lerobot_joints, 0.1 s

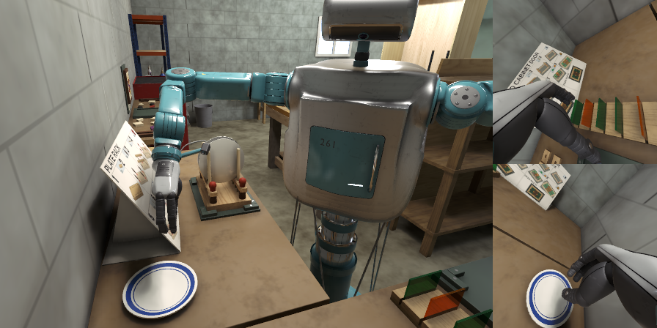R joints 105 65 -109 106 78 -34 16, 550 -267 152, 11 7 -99, 85 52 13, 23, tips 15 28 124, 24 65 125, 6 66 125. L joints 40 100 -39 137 62 -53 53, 401 369 180, 0 0 -100, -100 0 0, 96, tips 15 12 123, 21 -106 124, 4 -106 125. Torso joints 287. Base. Camera 922 131 516, -80 -45 -39, -50 87 1
{"right_j1.pos": 105.3, "right_j2.pos": 64.6, "right_j3.pos": -109.1, "right_j4.pos": 105.8, "right_j5.pos": 77.9, "right_j6.pos": -33.7, "right_j7.pos": 16.4, "right_grip.pos": 24, "right_thumb_x.pos": 14.8, "right_thumb_y.pos": 27.9, "right_thumb_z.pos": 124.1, "right_index_x.pos": 23.9, "right_index_y.pos": 65.5, "right_index_z.pos": 125.3, "right_middle_x.pos": 6.4, "right_middle_y.pos": 66.0, "right_middle_z.pos": 125.1, "left_j1.pos": 39.9, "left_j2.pos": 100.3, "left_j3.pos": -38.8, "left_j4.pos": 136.9, "left_j5.pos": 61.9, "left_j6.pos": -53.4, "left_j7.pos": 53.2, "left_grip.pos": 100, "left_thumb_x.pos": 15.2, "left_thumb_y.pos": 12.0, "left_thumb_z.pos": 123.1, "left_index_x.pos": 21.2, "left_index_y.pos": -105.7, "left_index_z.pos": 124.2, "left_middle_x.pos": 4.1, "left_middle_y.pos": -106.2, "left_middle_z.pos": 125.3, "t1.pos": 286.6, "forward.pos": 0.0, "left.pos": 0.0, "turn_left.pos": 0.0}

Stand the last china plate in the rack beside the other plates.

{"right_j1.pos": 103.8, "right_j2.pos": 56.9, "right_j3.pos": -108.8, "right_j4.pos": 98.1, "right_j5.pos": 73.5, "right_j6.pos": -38.4, "right_j7.pos": 26.7, "right_grip.pos": 24, "right_thumb_x.pos": 15.0, "right_thumb_y.pos": 27.2, "right_thumb_z.pos": 124.1, "right_index_x.pos": 23.9, "right_index_y.pos": 65.5, "right_index_z.pos": 125.3, "right_middle_x.pos": 6.4, "right_middle_y.pos": 66.1, "right_middle_z.pos": 125.1, "left_j1.pos": 39.9, "left_j2.pos": 100.3, "left_j3.pos": -38.8, "left_j4.pos": 136.8, "left_j5.pos": 61.9, "left_j6.pos": -53.3, "left_j7.pos": 53.2, "left_grip.pos": 100, "left_thumb_x.pos": 15.2, "left_thumb_y.pos": 12.0, "left_thumb_z.pos": 123.1, "left_index_x.pos": 21.2, "left_index_y.pos": -105.7, "left_index_z.pos": 124.2, "left_middle_x.pos": 4.1, "left_middle_y.pos": -106.2, "left_middle_z.pos": 125.3, "t1.pos": 286.6, "forward.pos": 0.0, "left.pos": 0.0, "turn_left.pos": 0.0}
